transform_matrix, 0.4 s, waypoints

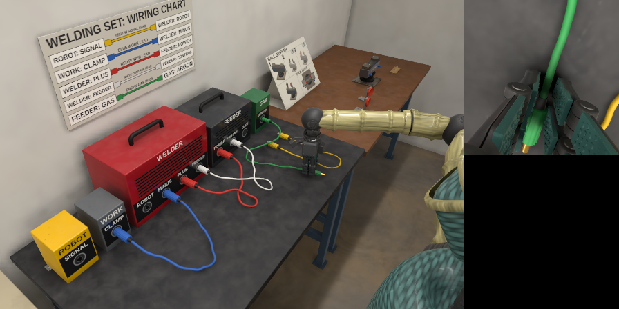R 633 -536 20, -7 -2 -100, 28 -96 0, 16. Base. Camera 147 524 932, 52 -61 -60, -76 -64 0
matrix: 0.956 0.284 -0.067 0.633 0.284 -0.959 -0.020 -0.536 -0.070 0.000 -0.998 0.020; gripper: 0.016
base: 0.000 0.000 0.000

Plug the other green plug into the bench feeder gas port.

matrix: 0.981 0.183 -0.068 0.638 0.182 -0.983 -0.011 -0.535 -0.069 -0.002 -0.998 0.052; gripper: 0.000
